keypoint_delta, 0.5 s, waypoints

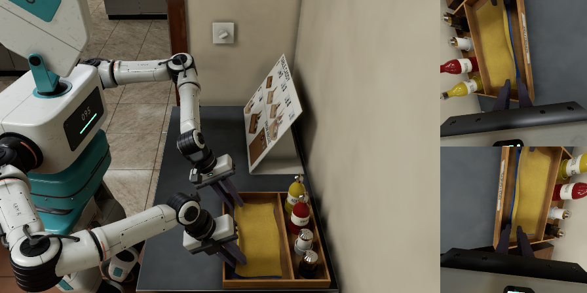R 41 848 585, 50 86 7, 87 -50 -1, 18. L 42 847 790, 49 87 -8, -87 50 1, 18. Base. Camera 885, 0 62 79, 100 1 0

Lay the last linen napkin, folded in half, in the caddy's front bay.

R493489500497502500505497500 L494489500500499500500499500 B500500500
